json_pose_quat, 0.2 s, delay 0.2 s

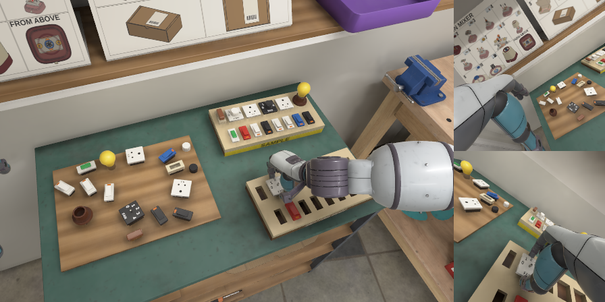R 655 -243 62, 0 0 -100, 100 3 0, 31, tips 22 23 153, 22 91 154, 9 56 78. L 609 330 412, 0 0 -100, -100 0 0, 119, tips 22 14 152, 30 -130 154, 6 -130 154. Base. Camera 311 92 862, 52 -24 -82, -35 -94 5
{"right": {"position": [0.655, -0.243, 0.062], "rotation": [0.002, 0.697, 0.717, -0.001], "gripper": 0.031, "thumb": [0.022, 0.023, 0.153], "index": [0.022, 0.091, 0.154], "middle": [0.009, 0.056, 0.078]}, "left": {"position": [0.609, 0.330, 0.412], "rotation": [0.001, 0.707, -0.707, 0.001], "gripper": 0.119, "thumb": [0.022, 0.014, 0.152], "index": [0.030, -0.130, 0.154], "middle": [0.006, -0.130, 0.154]}, "base": [0.000, 0.000, 0.000]}

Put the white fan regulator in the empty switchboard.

{"right": {"position": [0.654, -0.242, 0.061], "rotation": [-0.001, 0.696, 0.718, -0.003], "thumb": [0.022, 0.022, 0.153], "index": [0.022, 0.092, 0.154]}, "left": {"position": [0.610, 0.330, 0.412]}}
